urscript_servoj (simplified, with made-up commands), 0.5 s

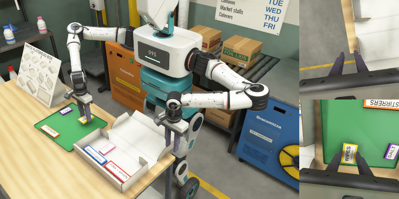R joints 103 47 -124 107 -89 65 56, 435 -245 862, 0 -1 -100, 1 -100 1, 48. L joints 101 71 -108 132 87 -81 -121, 333 281 921, 0 0 -100, -2 -100 0, 35. Torso joints 385. Base. Camera 988 764 1784, -59 -55 -59, -68 74 -2
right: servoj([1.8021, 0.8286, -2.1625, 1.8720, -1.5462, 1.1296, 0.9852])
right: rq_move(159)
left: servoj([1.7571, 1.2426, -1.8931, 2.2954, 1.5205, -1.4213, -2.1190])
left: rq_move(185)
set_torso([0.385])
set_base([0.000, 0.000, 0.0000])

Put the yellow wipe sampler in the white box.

right: servoj([1.9062, 0.6833, -2.0656, 1.8461, -1.3892, 1.2482, 1.0599])
right: rq_move(176)
left: servoj([1.7586, 1.2433, -1.8923, 2.2956, 1.5221, -1.4226, -2.1196])
